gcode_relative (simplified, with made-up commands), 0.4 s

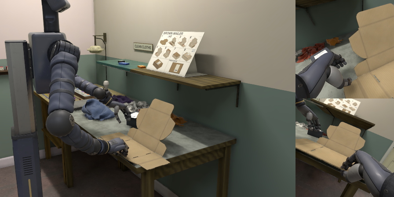R 315 -168 30, 40 41 -82, 85 16 50, 1, tips 16 38 122, 21 52 125, 5 56 124, -12 56 120, -28 52 109. L 455 150 91, 13 -41 -90, -99 -12 -9, 47, tips 15 -16 124, 21 -78 126, 4 -78 125, -12 -78 122, -27 -80 109. Base. Camera -126 -1492 651, 40 89 -24, 91 -41 0

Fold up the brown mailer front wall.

T1 G91 G1 X13.4 Y2.7 Z9.8 A-1.9 B9.6 C0.5 S0.0
T1 M100 (thumb) -0.6 -0.5 0.9
T1 M100 (index) -0.7 -0.9 -0.6
T1 M100 (middle) 0.5 1.2 0.5
T1 M100 (little) 0.2 1.0 0.5
T2 G91 G1 X0.0 Y0.0 Z0.0 A0.0 B0.0 C0.0 S47.0
